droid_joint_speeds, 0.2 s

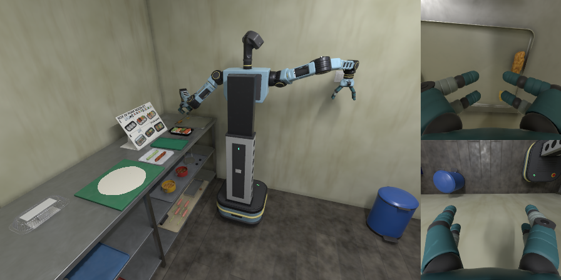R joints 47 124 -62 85 -66 83 55, 214 -671 1134, 0 0 -100, 0 100 0, 112, tips 19 -66 131, 19 66 131, -19 66 131, -19 -66 131. L joints -33 37 56 91 -132 98 51, 186 632 899, 0 -1 -100, -4 100 -1, 32, tips 19 24 109, 19 -24 109, -19 -24 109, -19 24 109. Torso joints 792. Base. Camera -1490 -344 1576, 82 35 -45, 37 -93 -5

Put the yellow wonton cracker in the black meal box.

[0.00, 0.00, 0.00, 0.00, 0.00, 0.00, 0.00, 0.00, 0.000, 0.000, 0.000, 0.000, 0.000, 0.000, 0.000, 0.000, 0.000, 0.000, 0.000, 0.000, 0.76, 0.60, -0.75, -0.91, 0.04, -0.23, 0.11, 0.72, 0.000, 0.000, 0.000, 0.000, 0.000, 0.000, 0.000, 0.000, 0.000, 0.000, 0.000, 0.000, 0.000, 0.000, 0.000, 0.00]
